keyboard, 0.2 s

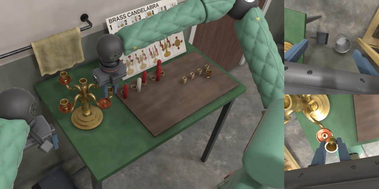R -64 790 732, -1 100 2, 82 0 58, 26. L -246 720 414, 0 100 0, -79 0 -62, 110. Base. Camera 1019, 5 74 68, 100 -7 0

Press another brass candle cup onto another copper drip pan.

R> a12 f11 s7 x11
